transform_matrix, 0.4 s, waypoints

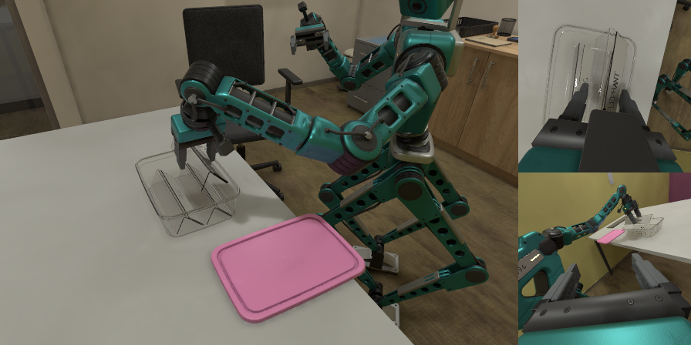R 363 -54 220, -18 97 -15, 97 16 -18, 94. L 495 511 109, 30 -28 -91, -69 -72 -1, 58. Camera 161 1083 498, 26 -79 -55, -95 -31 -1
right matrix: 0.150 0.972 -0.183 0.363 0.180 0.155 0.971 -0.054 0.972 -0.179 -0.152 0.220; gripper: 0.094
left matrix: 0.660 -0.689 0.300 0.495 -0.630 -0.725 -0.278 0.511 0.409 -0.005 -0.912 0.109; gripper: 0.058

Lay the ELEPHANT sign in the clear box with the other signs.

right matrix: 0.150 0.972 -0.183 0.363 0.180 0.155 0.971 -0.054 0.972 -0.179 -0.151 0.220
left matrix: 0.660 -0.689 0.299 0.495 -0.630 -0.725 -0.278 0.511 0.409 -0.005 -0.913 0.083; gripper: 0.054
